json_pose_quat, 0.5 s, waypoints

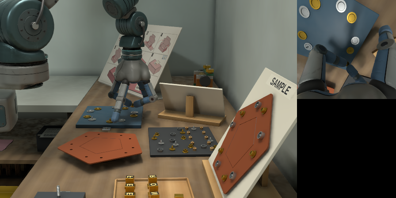R 508 11 37, 0 0 -100, 67 -74 0, 6, tips 0 -12 128, 115 0 145, 0 13 128, -117 0 144. Base. Camera 81 -976 358, 42 87 -26, 90 -44 0
{"arm": {"position": [0.508, 0.011, 0.037], "rotation": [0.001, 0.934, 0.358, 0.000], "gripper": 0.006, "thumb": [0.000, -0.012, 0.128], "index": [0.115, 0.000, 0.145], "middle": [0.000, 0.013, 0.128], "ring": [-0.117, 0.000, 0.144]}, "base": [0.000, 0.000, 0.000]}

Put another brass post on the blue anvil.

{"arm": {"position": [0.520, 0.034, 0.002], "rotation": [0.000, 0.934, 0.358, 0.002], "gripper": 0.004, "thumb": [0.000, -0.012, 0.127], "middle": [0.000, 0.011, 0.126], "ring": [-0.119, 0.000, 0.142]}}
